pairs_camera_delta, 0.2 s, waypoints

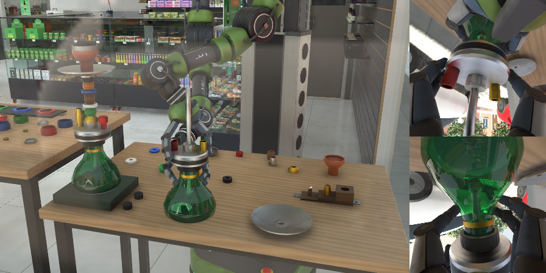R -43 119 1171, 20 71 -67, 97 -7 22, 61, tips 0 -40 145, 12 44 146, -12 33 146. L -43 45 1143, 12 98 -13, 91 -5 40, 99, tips 0 59 145, 12 -58 147, -12 -58 146. Base. Camera 1277, 0 -95 -31

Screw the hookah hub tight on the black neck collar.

R: position x=+0 y=+1 z=+1 rotation rx=+0.0 ry=-0.1 rz=+0.2 grip=-15 thumb thumb_x=+0 thumb_y=+33 thumb_z=-8 index index_x=+0 index_y=-26 index_z=-5 middle middle_x=+0 middle_y=-27 middle_z=-9 | L: position x=+0 y=+0 z=+0 rotation rx=+0.1 ry=+13.8 rz=+4.5 grip=-4 thumb thumb_x=+0 thumb_y=+0 thumb_z=+0 index index_x=+0 index_y=+5 index_z=+0 middle middle_x=+0 middle_y=+1 middle_z=+0 | base forward=+0 left=+0 turn_left=+0.0
